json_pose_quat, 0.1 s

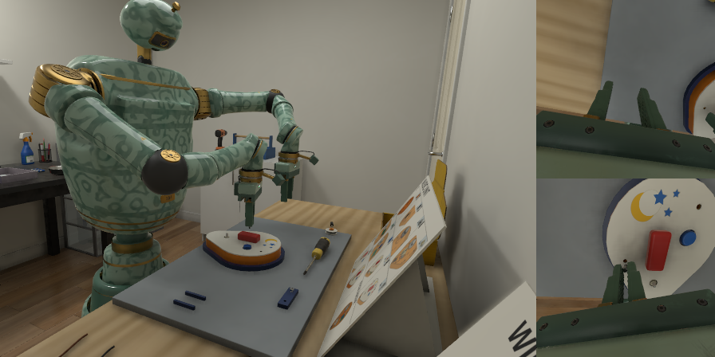R 396 66 851, 0 0 -100, 27 -96 0, 8. L 431 266 886, 0 0 -100, 1 -100 0, 38. Base. Camera 795 -705 1150, -40 90 -19, 91 42 4
{"right": {"position": [0.396, 0.066, 0.851], "rotation": [0.001, 0.991, 0.137, -0.001], "gripper": 0.008}, "left": {"position": [0.431, 0.266, 0.886], "rotation": [0.001, -1.000, -0.006, 0.000], "gripper": 0.038}, "base": [0.000, 0.000, 0.000]}

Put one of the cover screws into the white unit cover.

{"right": {"position": [0.396, 0.066, 0.840], "rotation": [-0.001, 0.991, 0.137, -0.001], "gripper": 0.000}}
